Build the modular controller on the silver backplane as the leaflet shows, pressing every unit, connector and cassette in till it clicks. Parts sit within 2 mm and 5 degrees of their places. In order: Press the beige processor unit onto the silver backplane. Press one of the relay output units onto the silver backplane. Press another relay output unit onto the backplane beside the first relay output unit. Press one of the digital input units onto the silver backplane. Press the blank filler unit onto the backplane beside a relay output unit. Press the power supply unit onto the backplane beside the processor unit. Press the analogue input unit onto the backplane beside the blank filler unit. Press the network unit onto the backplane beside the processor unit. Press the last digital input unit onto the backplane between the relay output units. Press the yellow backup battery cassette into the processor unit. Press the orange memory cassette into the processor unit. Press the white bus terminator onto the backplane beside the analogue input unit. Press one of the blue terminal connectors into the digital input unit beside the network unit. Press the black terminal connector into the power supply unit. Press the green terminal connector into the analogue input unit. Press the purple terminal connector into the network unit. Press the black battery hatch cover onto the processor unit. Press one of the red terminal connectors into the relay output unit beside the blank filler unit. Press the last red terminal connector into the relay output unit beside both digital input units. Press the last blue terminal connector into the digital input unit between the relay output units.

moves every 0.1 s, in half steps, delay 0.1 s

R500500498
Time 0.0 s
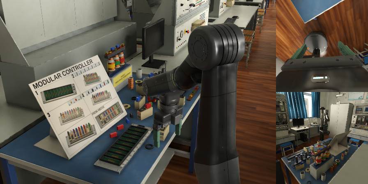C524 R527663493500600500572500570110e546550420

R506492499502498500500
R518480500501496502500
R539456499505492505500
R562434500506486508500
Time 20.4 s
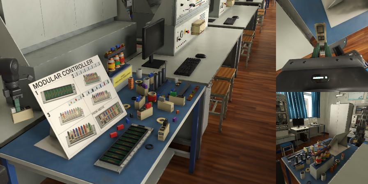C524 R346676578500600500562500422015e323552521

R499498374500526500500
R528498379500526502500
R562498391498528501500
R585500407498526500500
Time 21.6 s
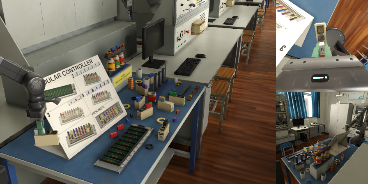C524 R393677531499600501510501401015e336550506

R633510521499526498500
R631510529500526498500
R628510534500526498500
R627510538500526498500
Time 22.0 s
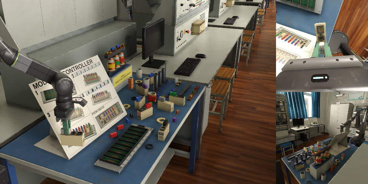C524 R424680535499600500488500401015e357557515

R627510538500526498500
R625510536500526498500
R619510534500524498500
R608508531500522498500
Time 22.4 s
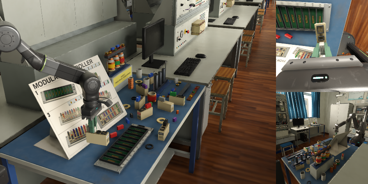C524 R451683543499600500469500405015e376568523

R577506522500516498500
R546502513500510498500
R521498505500506498500
R510496502
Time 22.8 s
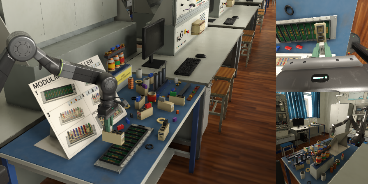C524 R466684547500600500459500409015e388578527

R502498500
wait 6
R496496499
hold
hold
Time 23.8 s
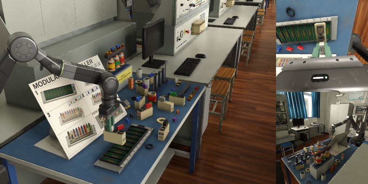C524 R467684547500600500458500409015e388579527

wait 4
R494504501
R491512502
R493526503
R496540501
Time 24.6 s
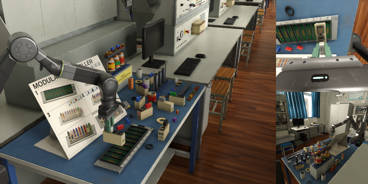C524 R466686548500600500458500409015e388580528

R496554499
R498558500
R498550500
R496536499
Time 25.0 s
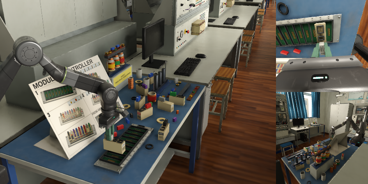C524 R466697548500600500458500409015e392584530

R497520497
R499512498
R498512500
R498514500
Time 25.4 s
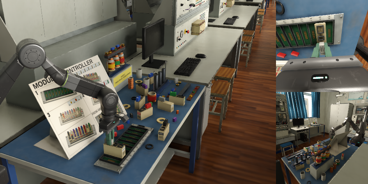C524 R466703548500600500458500409015e394587531

R496518499
R494520501
R494518501
R496524501
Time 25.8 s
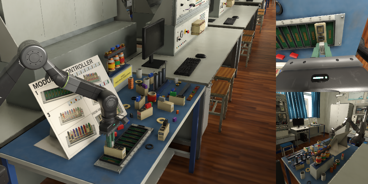C524 R466706548501600500458500409015e395588531

hold
hold
R492512500
R492502500500500502510
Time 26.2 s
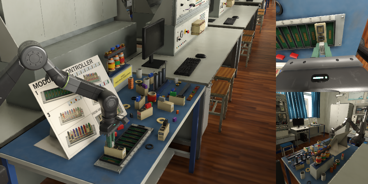C524 R466706548501600500458500409015e396589532

R492500500500500502508
hold
hold
hold
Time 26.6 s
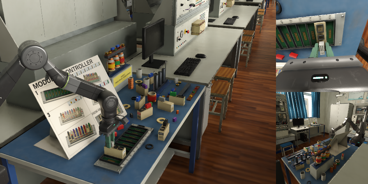C524 R466706548500600500458500409023e396589532

hold
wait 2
R495480497
R491460496
R485426494500492498500
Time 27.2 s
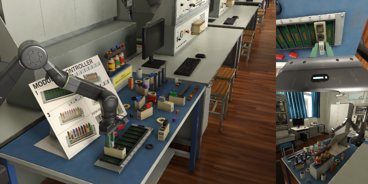C524 R465705548500600499458499409023e395588531

R479400491499482496500
R474378488499476496500
R474374490499474496500
R474374490497472495500
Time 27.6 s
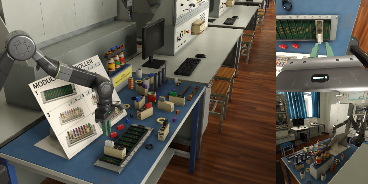C524 R462689546502600499466500406023e385576527

R473374492497472495500
R469374499499472496500
R467376509499472496500
R462382524499474494500
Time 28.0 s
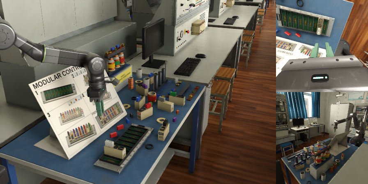C524 R456659545506600499489500401023e371564521

R455390543499474494503
R448406566501472496500
R445426584501472496500
R446448600501472494500
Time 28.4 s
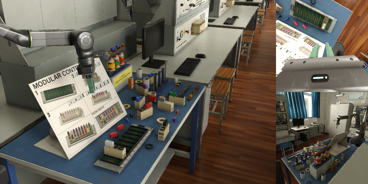C524 R449638552511599501506500400023e358558518

R443466610501472494500
R444484616501474494500
R447496619501474496500
R447498619503472497500
